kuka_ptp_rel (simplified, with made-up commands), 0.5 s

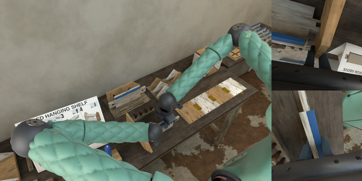R joints 94 32 -120 124 76 -66 5, 558 -50 91, 0 -1 -100, -100 1 0, 25. L joints 94 35 -130 134 -156 77 -61, 604 101 105, 64 -1 -76, 1 100 -1, 12. Torso joints 780. Base. Camera 97 416 1045, 59 -36 -72, -54 -84 -3

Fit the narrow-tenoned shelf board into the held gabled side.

R: PTP_REL {A1 -0.37, A2 -1.24, A3 0.57, A4 -0.55, A5 0.21, A6 -0.28, A7 0.69}
R: GRIP(0.2)
L: GRIP(0.2)
